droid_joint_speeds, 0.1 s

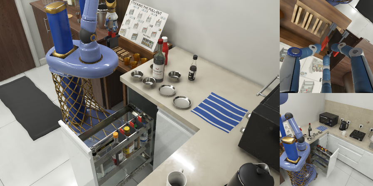R joints -76 17 24 118 -9 46 -55, 11 381 608, -1 0 -100, -94 34 1, 28, tips 0 -22 146, 19 11 146, -19 11 146. Torso joints 579. Base. Camera 980 -1163 1480, -33 69 -65, 90 43 1

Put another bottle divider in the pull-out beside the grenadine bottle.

[-0.03, 0.16, -0.04, 0.07, -0.11, -0.22, 0.08, 0.81, 0.000, 0.011, 0.000, -0.011, -0.006, -0.001, 0.012, -0.005, -0.001, 0.000, 0.000, 0.000, 0.00]
